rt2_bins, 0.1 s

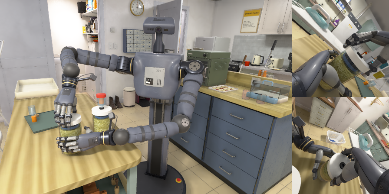R 563 -244 158, 0 0 -100, 92 38 0, 91, tips 15 -5 125, 23 100 125, 3 101 125, -13 97 122, -27 93 108. L 564 -242 87, -26 -96 -9, -97 26 0, 96, tips 15 22 118, 21 -116 119, 4 -116 119, -13 -117 116, -28 -114 95. Base. Camera 1146 287 502, -91 -29 -31, -32 95 4

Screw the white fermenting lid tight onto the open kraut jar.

0 128 128 128 128 129 92 53 128 128 128 128 128 128 128 128 128 128 128 128 128 128 128 128 128 128 128 128 128 0 128 128 128 128 128 128 128 128 128 128 128 128 128 128 128 128 128 128
